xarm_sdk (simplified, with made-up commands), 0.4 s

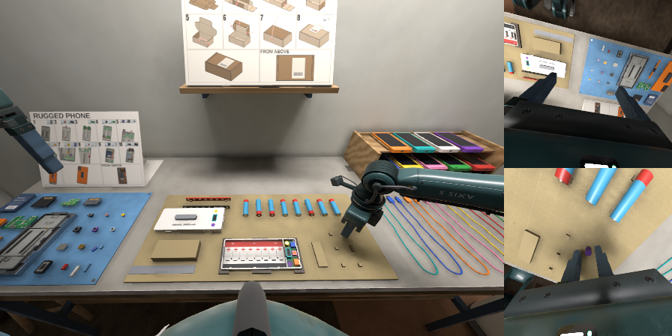R 401 -289 38, 0 -1 -100, 72 -70 1, 26. L 345 402 321, 0 0 -100, 0 100 0, 110. Base. Head 0 38. Camera 116 0 494, 79 0 -61, 0 -100 0
right.set_servo_cartesian([400.6, -288.5, 37.8, 179.5, 0.3, 45.7])
right.set_gripper_position(201)
left.set_servo_cartesian([345.5, 401.9, 321.0, -179.9, -0.1, -180.0])
left.set_gripper_position(850)
base.move(0.0, 0.0, 0.0)
head.move(0.0, 37.9)

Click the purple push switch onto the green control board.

right.set_servo_cartesian([400.7, -288.5, 37.8, 179.9, 0.6, 45.7])
right.set_gripper_position(0)
left.set_servo_cartesian([345.5, 401.7, 320.9, -179.9, -0.1, -180.0])
head.move(0.1, 37.8)
